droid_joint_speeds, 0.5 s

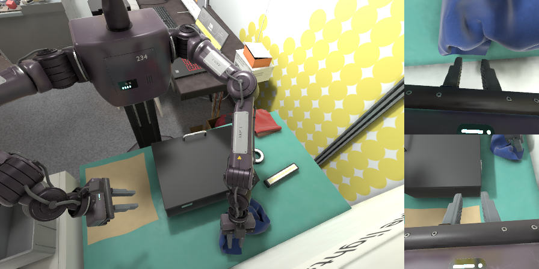R joints 109 62 -109 104 -48 36 60, 506 -144 251, 5 70 -71, 100 -8 0, 30. L joints 89 17 -124 55 -29 4 -63, 735 122 47, 50 -20 -84, 38 93 0, 30. Torso joints 712. Base. Camera 743 -65 848, -50 30 -82, 44 90 6

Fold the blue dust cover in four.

[0.00, 0.00, 0.00, 0.00, 0.00, 0.00, 0.00, 0.72, -0.14, -0.14, -0.01, -0.29, 0.06, 0.08, -0.02, 0.73, 0.000, 0.000, 0.000, 0.000]
